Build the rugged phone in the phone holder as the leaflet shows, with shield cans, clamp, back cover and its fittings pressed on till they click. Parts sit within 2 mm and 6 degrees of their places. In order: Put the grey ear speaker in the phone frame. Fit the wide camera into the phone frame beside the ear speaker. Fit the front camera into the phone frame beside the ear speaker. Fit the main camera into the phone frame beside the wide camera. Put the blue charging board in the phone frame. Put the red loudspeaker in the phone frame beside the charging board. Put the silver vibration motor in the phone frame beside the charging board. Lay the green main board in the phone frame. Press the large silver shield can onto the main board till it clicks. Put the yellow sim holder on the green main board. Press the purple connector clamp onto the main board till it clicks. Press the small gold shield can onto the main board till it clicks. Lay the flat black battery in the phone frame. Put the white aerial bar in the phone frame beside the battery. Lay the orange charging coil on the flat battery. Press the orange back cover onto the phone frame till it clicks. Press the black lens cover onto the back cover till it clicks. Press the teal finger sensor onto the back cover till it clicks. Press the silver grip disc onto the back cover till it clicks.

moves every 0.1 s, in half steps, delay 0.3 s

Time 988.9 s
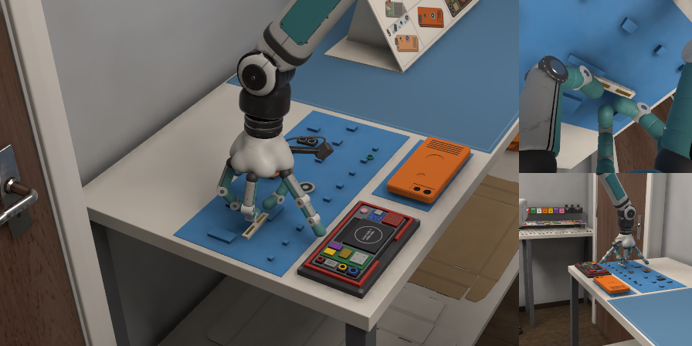C535 R486714532489599493417487446019t500483632i612464630m511515632r490514632l390464631e559577515

R497498497504578491500t500498502i502499499m501502502r499502502l496499496
R497500497502578490500m500501501l497499497
R497502497501568492500t500499502m500501502
R499506497500550496500m500500501
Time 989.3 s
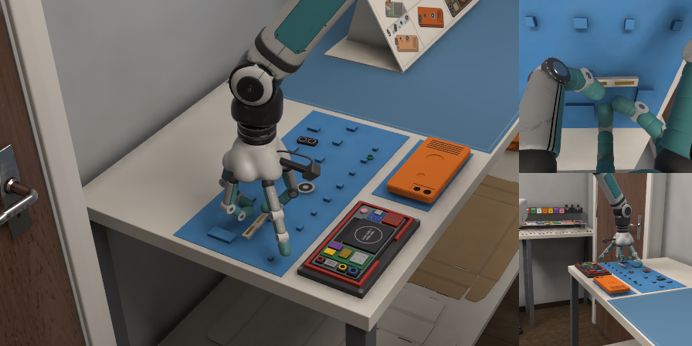C535 R485713531494600502400494499014t500485631i612463630m509512631r491512631l390464632e558577511

R501504498499530497500
R503500499499514497500
R503498499500504500500
hold
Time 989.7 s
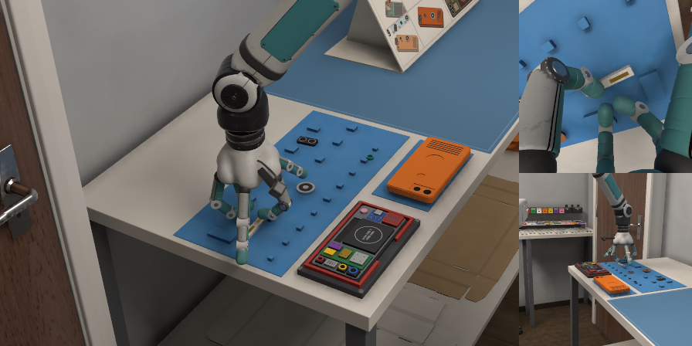C535 R484714530502600505412500547016t500484632i612464630m510513633r491513632l387463629e556581510

hold
R501502498500496500500
R502508496500494500500
R503512497
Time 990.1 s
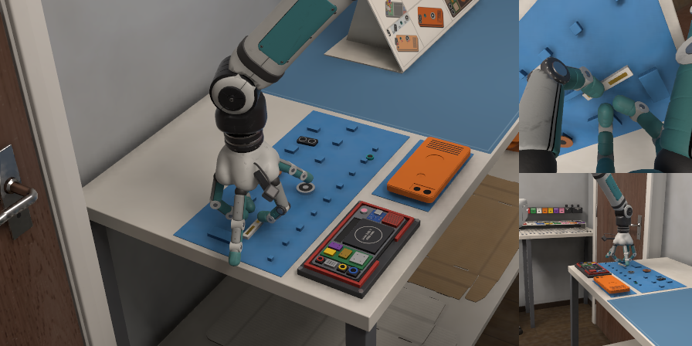C535 R485715530503600504415501553016t500484633i611464631m509513633r491513632l387463629e556582510

R503512499
R502510501499498502500
R504506502
R504502502
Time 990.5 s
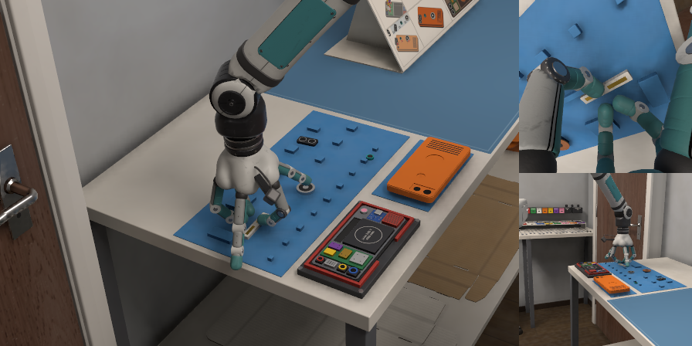C535 R484716529503600504414501550016t500484633i611464631m509513633r491513632l387463629e555584510

hold
hold
hold
Rt500504500m498497500r502497500
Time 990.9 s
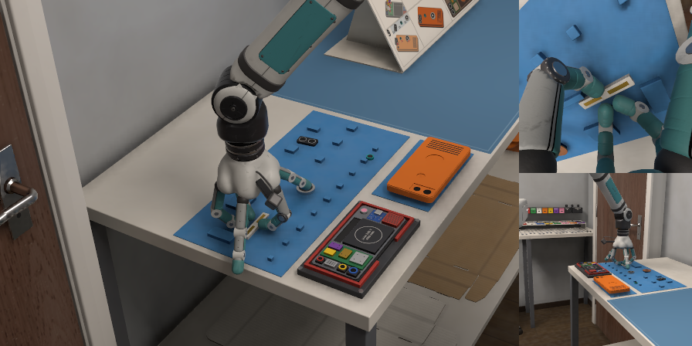C535 R484719530503600504413500550016t500484633i611464631m509513633r491513632l387463629e555585510

Rt500505500m497496500r503496500
Rt500505500m497496500
Rm497496500r501498500
Rt500502498i501500499m499498498r500499498l502500501
Ri499500501l504501503
Rl505502504
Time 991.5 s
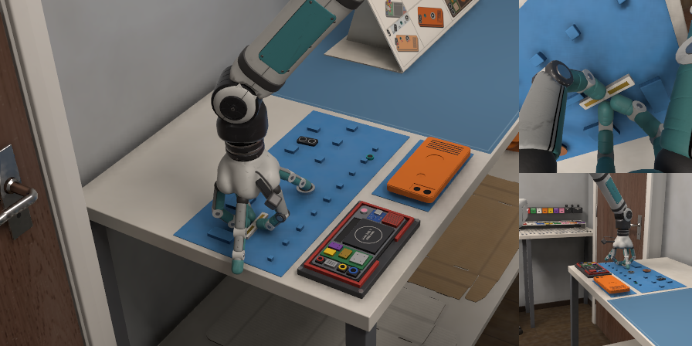C535 R484718530503600504413500550010t500487633i611464631m508511633r492511633l387463629e555585510

R503498499i499500501m500498498l502501503
R503494499
R503488499i499501501r500498500l503501502
R503480499
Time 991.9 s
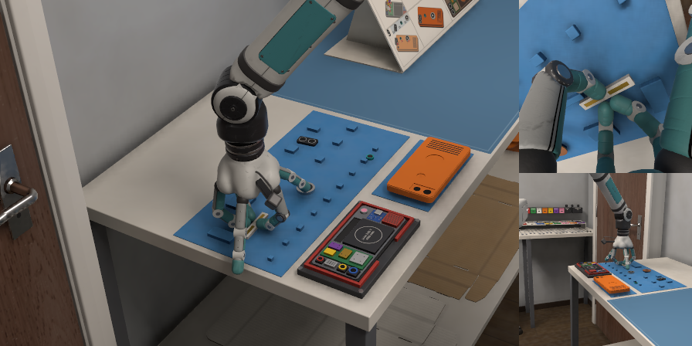C535 R484719530503600504413500550010t500487633i610464632m507511633r492511632l391464632e555585510

R503472499
R503476499
R503486499i499500501
hold
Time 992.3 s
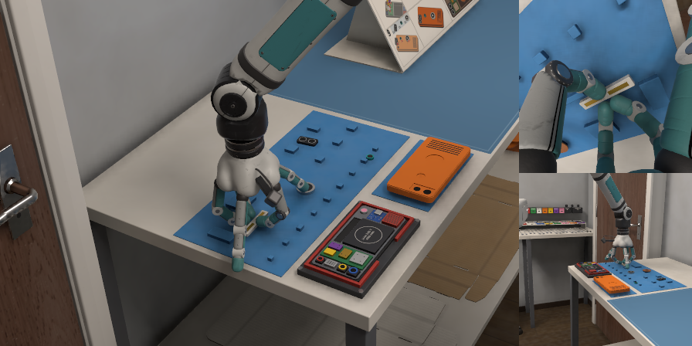C535 R484716529503600504413500550011t500487633i609465633m507511633r492511633l394466635e555583510

R502498501
hold
R512494499
R525488494500502500500
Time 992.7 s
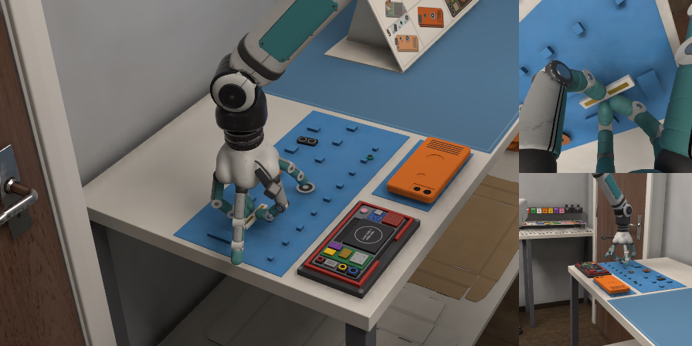C535 R484713529503600504413500550010t500487633i609465633m507511633r492511633l395466635e556581510

R544484489498502499500
R568484485496502498500
R585488482496504498500
R595492480495506498500
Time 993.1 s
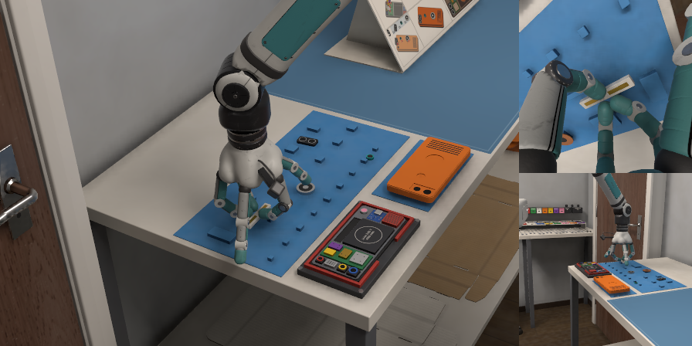C535 R487713529503600504414500550010t500487633i608465634m507511633r492511633l395466635e557579509

R597496480495504498500
R591500480495504498500
R575504484496504498500
R554506487
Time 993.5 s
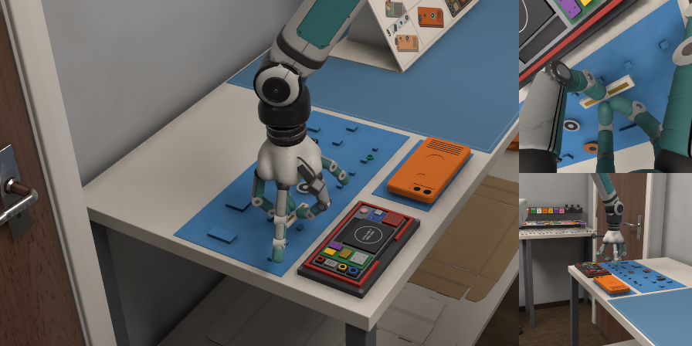C535 R504710524504600501415503553010t500487633i608465634m507511633r492511633l395466635e562567509

R532504493498502499500
R514502498
hold
hold
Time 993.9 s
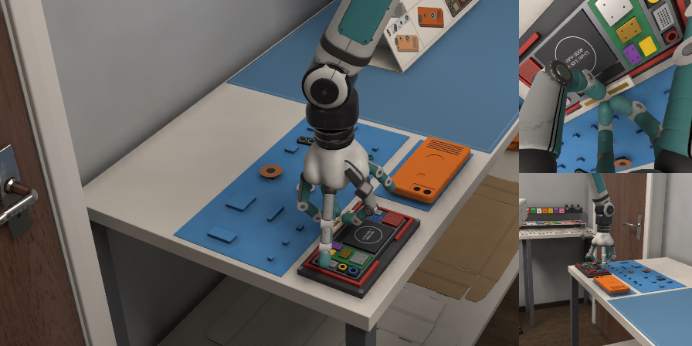C535 R520711520504600498416505555010t500487633i608465634m507511633r492511633l395466635e567561509

hold
R503502499498498499500
R503508499
R502510501
